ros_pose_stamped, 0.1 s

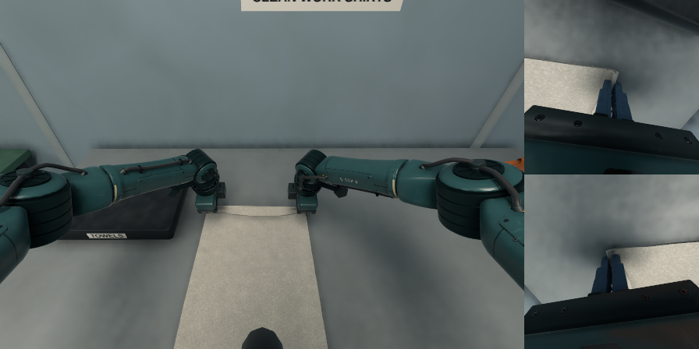R 631 -113 824, 30 0 -95, -95 0 -30, 4. L 633 142 825, 30 0 -95, 95 1 30, 4. Base. Head 0 40. Camera 114 0 1383, 77 0 -64, 0 -100 0
right_pose: {position: {x: 0.6307, y: -0.1126, z: 0.8244}, orientation: {x: -0.698, y: 0.700, z: -0.105, w: 0.109}}
right_gripper: {position: 0.0038}
left_pose: {position: {x: 0.6332, y: 0.1417, z: 0.8246}, orientation: {x: 0.695, y: 0.703, z: 0.106, w: 0.108}}
left_gripper: {position: 0.0038}
base: {forward: 0.0000, left: 0.0000, turn_left: 0.000}
head: {pan: 0.000, tilt: 0.699}

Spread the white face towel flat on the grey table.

right_pose: {position: {x: 0.6321, y: -0.1128, z: 0.8225}, orientation: {x: -0.700, y: 0.699, z: -0.103, w: 0.107}}
right_gripper: {position: 0.0000}
left_pose: {position: {x: 0.6351, y: 0.1416, z: 0.8234}, orientation: {x: 0.693, y: 0.706, z: 0.105, w: 0.106}}
left_gripper: {position: 0.0014}
base: {forward: -0.0001, left: 0.0000, turn_left: 0.000}
